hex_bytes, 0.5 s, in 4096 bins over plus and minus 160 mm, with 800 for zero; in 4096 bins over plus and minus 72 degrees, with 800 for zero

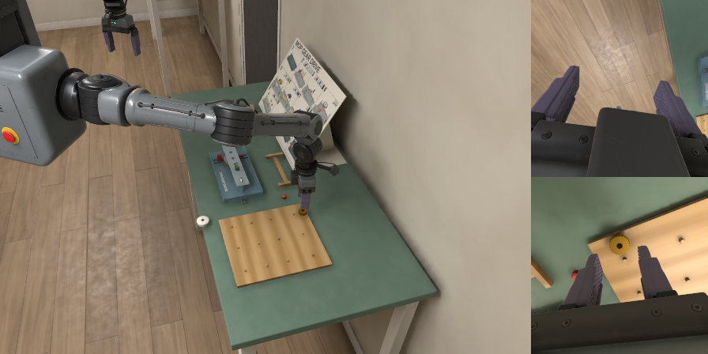R 123 992 1046, 0 100 1, 8 1 -100, 44. L -505 695 1511, 0 100 0, 95 0 -31, 94. Base. Camera 1067, 0 65 76, 100 0 0

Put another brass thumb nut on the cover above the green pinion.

8087FF90A80080080086E800800800800800800000800800800
